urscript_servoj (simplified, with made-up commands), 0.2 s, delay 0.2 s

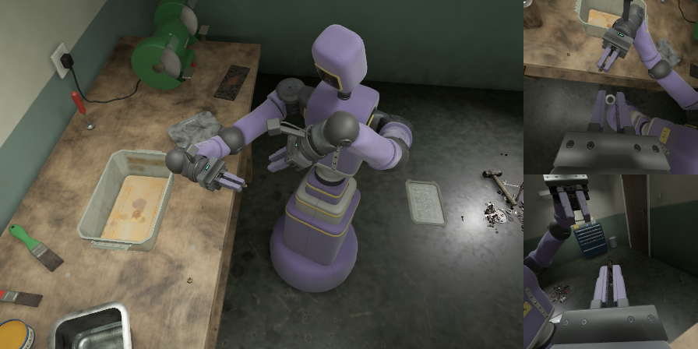R joints 80 24 -14 54 -58 91 -51, 476 -99 223, -1 100 9, 99 2 -11, 6. L joints 127 11 -60 47 -71 94 -13, 436 -26 305, 20 -66 -72, -92 -39 10, 14. Torso joints 257. Camera 902 203 924, -54 -30 -79, -49 87 0
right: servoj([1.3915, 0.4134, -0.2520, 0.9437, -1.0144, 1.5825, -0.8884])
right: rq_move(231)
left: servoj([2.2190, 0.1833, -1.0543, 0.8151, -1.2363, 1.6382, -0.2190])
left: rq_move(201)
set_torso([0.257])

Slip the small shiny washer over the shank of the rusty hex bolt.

right: servoj([1.4548, 0.3220, -0.2163, 0.8200, -0.9002, 1.7266, -0.9734])
right: rq_move(255)
left: servoj([2.1905, 0.1515, -1.0670, 0.8347, -1.2526, 1.5895, -0.1995])
left: rq_move(255)
